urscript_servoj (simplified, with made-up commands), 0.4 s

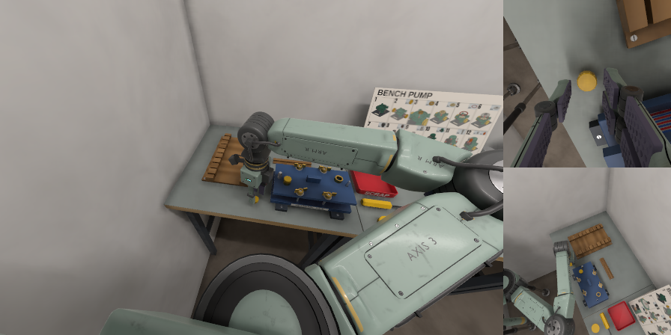R joints 62 108 -80 137 -71 84 5, 541 51 50, 0 0 -100, 94 -34 0, 34. Torso joints 590. Base. Camera 234 13 518, 66 11 -74, 16 -99 0
servoj([1.0863, 1.8795, -1.3984, 2.3838, -1.2344, 1.4659, 0.0828])
rq_move(182)
set_torso([0.590])
set_base([0.000, 0.000, 0.0000])

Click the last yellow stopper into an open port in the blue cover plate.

servoj([1.0780, 1.8629, -1.4512, 2.3976, -1.2847, 1.4394, 0.0944])
set_base([0.000, 0.000, 0.0001])
